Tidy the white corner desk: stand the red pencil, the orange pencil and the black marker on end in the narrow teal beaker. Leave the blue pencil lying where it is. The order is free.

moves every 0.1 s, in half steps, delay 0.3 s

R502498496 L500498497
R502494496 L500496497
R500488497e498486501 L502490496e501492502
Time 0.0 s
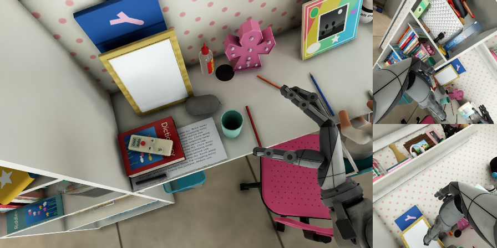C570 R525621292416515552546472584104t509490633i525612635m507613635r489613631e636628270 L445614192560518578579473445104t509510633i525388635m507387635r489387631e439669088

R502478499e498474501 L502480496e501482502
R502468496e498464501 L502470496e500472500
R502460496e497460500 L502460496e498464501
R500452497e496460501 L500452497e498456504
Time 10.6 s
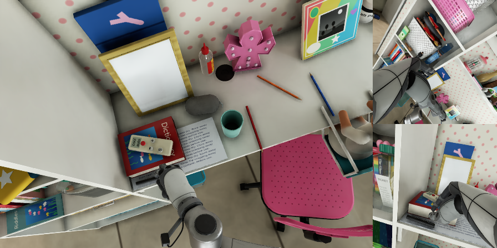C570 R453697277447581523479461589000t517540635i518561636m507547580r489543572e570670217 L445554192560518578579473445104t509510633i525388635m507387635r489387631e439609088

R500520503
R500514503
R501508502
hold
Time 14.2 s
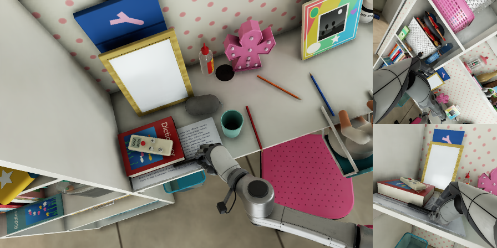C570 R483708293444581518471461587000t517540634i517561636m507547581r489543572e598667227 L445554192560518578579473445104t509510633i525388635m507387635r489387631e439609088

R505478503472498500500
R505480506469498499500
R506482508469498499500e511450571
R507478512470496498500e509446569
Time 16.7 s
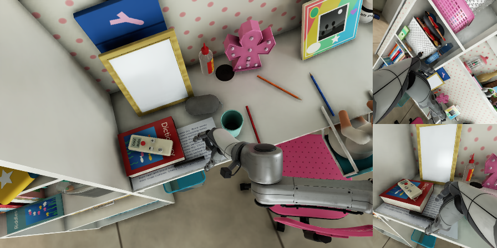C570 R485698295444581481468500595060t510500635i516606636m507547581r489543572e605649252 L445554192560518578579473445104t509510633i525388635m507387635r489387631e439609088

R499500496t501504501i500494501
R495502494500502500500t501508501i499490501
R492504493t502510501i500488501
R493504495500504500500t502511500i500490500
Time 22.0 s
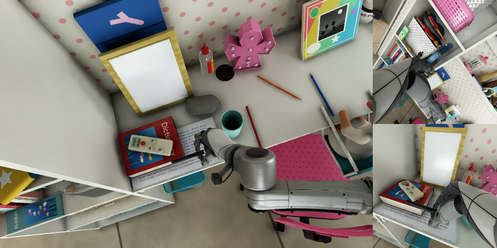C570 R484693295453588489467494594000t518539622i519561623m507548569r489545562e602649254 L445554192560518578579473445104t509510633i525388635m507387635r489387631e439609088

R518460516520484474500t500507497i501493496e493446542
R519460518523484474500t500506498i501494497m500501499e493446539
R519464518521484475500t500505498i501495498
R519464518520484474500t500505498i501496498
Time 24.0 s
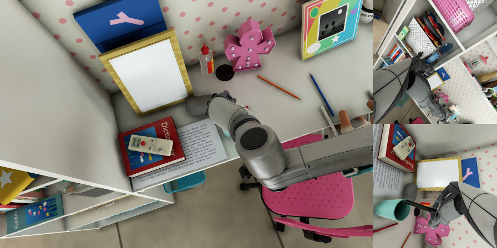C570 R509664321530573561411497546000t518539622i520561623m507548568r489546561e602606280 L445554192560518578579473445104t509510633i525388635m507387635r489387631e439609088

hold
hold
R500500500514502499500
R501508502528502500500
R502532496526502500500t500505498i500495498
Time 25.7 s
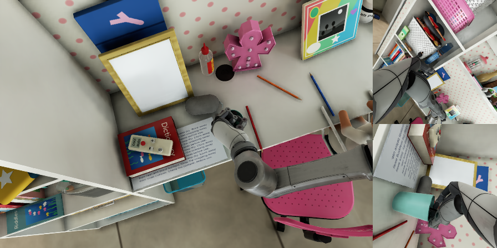C570 R510689322533554578410494543000t518538622i519561623m507548569r489546561e597625273 L445554192560518578579473445104t509510633i525388635m507387635r489387631e439609087

R502496496t500501500i500499500
R501494494t500499500i500501500
hold
R499494496t500499500i500501500
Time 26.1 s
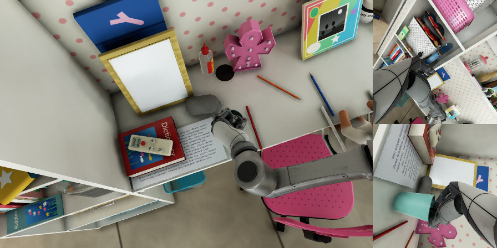C570 R510689322533554578410494543000t518539622i519561623m507548569r489546561e597625273 L445554192560518578579473445104t509510633i525388635m507387635r489387631e439609087

Rt500498500i500502500
R500494497t499496500i499504500m500499503r500499503
Rt499493500i499508500m500500506r500499506
R500496497t499493500i499509500m500499508r500499506
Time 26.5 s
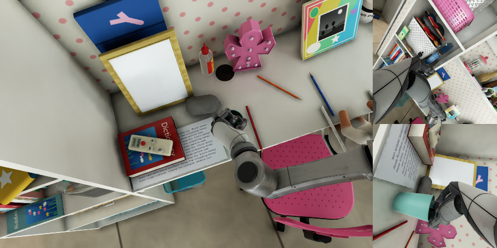C570 R510688321533554578410494543001t518538622i519562623m507548569r489546561e597625273 L445554192560518578579473445104t509510633i525388635m507387635r489387631e439609088

Rm500500507r500499506
Rm500500505r500498505
Rt500501500i499500500m500500503
R498488488t500503500i500498500
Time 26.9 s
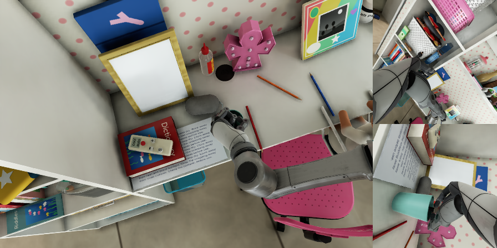C570 R510688321533554577410494543011t516531622i518570623m507547575r489545566e597625273 L445554192560518578579473445104t509510633i525388635m507387635r489387631e439609088

R495472471t501506498i501495498m500500499r500500499
R497466467501506507500t500501500i500499500m500500501r500500501
R500474474502516519500t500498500r500500501
R504482479503524526500
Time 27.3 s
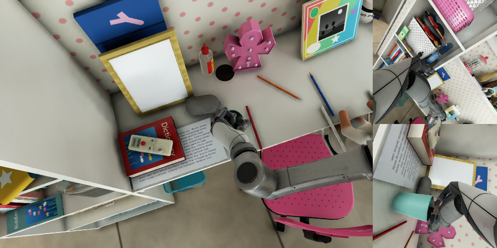C570 R510687320533554577410494543013t516530622i518572623m507547580r489543571e597625273 L445554192560518578579473445104t509510633i525388635m507387635r489387631e439609088

R506488482503526526500
R507490487503526526500e488526484
R507492487504524527500e488526484
R510494487504524527500e489530483
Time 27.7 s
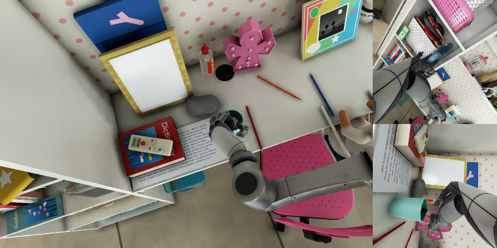C570 R509682315534558574416483552012t516531622i518571623m507547580r489543572e597628271 L445554192560518578579473445104t509510633i525388635m507387635r489387631e439609087

R511496488503526526500
R511496491503526526500
R511498491503524526500
R512500490503524526500
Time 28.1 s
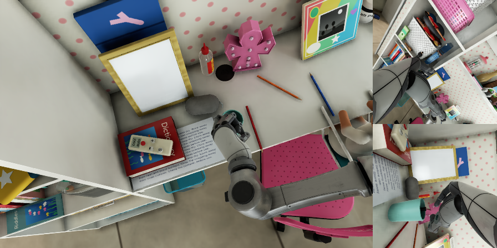C570 R511681312535564569433466566012t516530622i518571623m507547580r489543572e596633268 L445554192560518578579473445104t509510633i525388635m507387635r489387631e439609088

R512500490503524526500
R511500491503524526500
R512502493504526527500
R513502494504526527500
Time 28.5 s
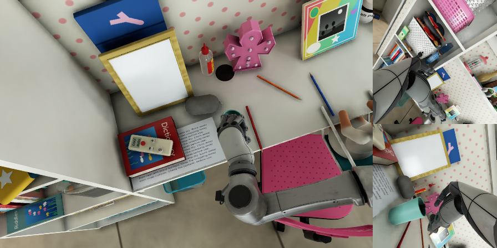C570 R513681310533570563455453576012t516530622i518571623m507547580r489543572e595640263 L445554192560518578579473445104t509510633i525388635m507387635r489387631e439609088

R512504493503524526500e487520480
R512504493503524526500e485518481
R515504493503526526500
R514506492503524526500
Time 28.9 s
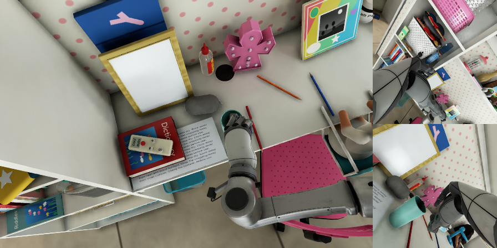C570 R516682309529576558481445581012t516530622i518571623m507547580r489543572e594646258 L445554192560518578579473445104t509510633i525388635m507387635r489387631e439609088

R513504494503524526500
R513506494503524526500
R513508494503524526500
R513508494501526527500e483534457
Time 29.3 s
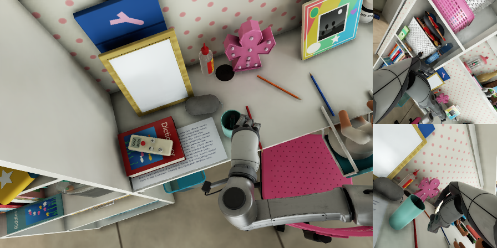C570 R519684307523581554511443581012t516530622i518571623m507547580r489543572e592652252 L445554192560518578579473445104t509510633i525388635m507387635r489387631e439609087

R513506494501526527500e479544442
R515508493503524526500e476544435
R513510494506524526500e473540434
R513510494504524527500e468536438
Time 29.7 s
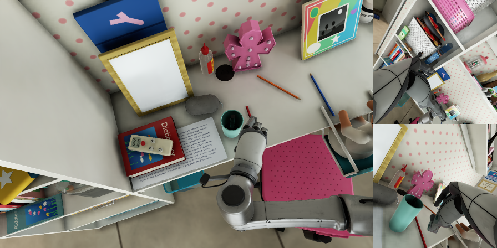C570 R521686307516584551535446577012t516530622i518571623m507547580r489543572e590656246 L445554192560518578579473445104t509510633i525388635m507387635r489387631e439609087

R515512496503524526500e472526453
R515512496503526526500
R513512494503526526500
R512512496503524526500
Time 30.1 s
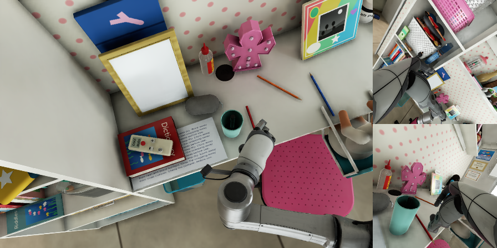C570 R523688306508586550559455567012t516530622i518571623m507547581r489543572e586665232 L445554192560518578579473445104t509510633i525388635m507387635r489387631e439609088

R512512496503524526500
R513514494503524526500
R513514497503524526500
R512516496503526526500
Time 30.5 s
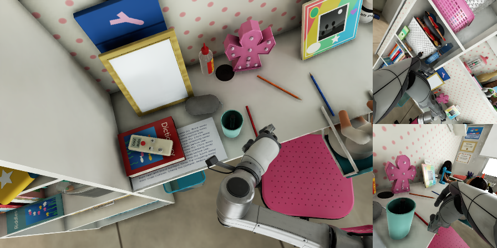C570 R526692305500586551578469554012t516530622i518571623m507547581r489543572e582668225 L445554192560518578579473445104t509510633i525388635m507387635r489387631e439609088

R512516496501526527500
R512522496502522524500
R510530497503518520500e494502487
R509524498503512513500
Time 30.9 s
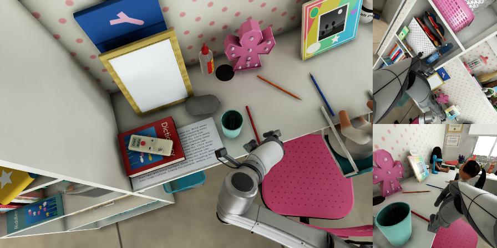C570 R528695304492584553592485537012t516530622i518571623m507547581r489543572e579670220 L445554192560518578579473445104t509510633i525388635m507387635r489387631e439609088

hold
R502500499
hold
hold
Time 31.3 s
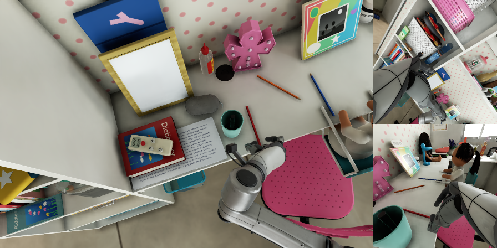C570 R530701304487582556597500524012t516530622i518571623m507547581r489543572e579671216 L445554192560518578579473445104t509510633i525388635m507387635r489387631e439609087

R501514504
R501536517
R501546520
R500542513
R502534503
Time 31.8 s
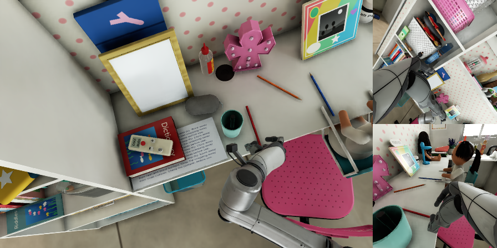C570 R530702305487582556597500523012t516530622i518571623m507547581r489543572e578671216 L445554192560518578579473445104t509510633i525388635m507387635r489387631e439609087

R502524499
R502514496
R500506497498500501500
hold
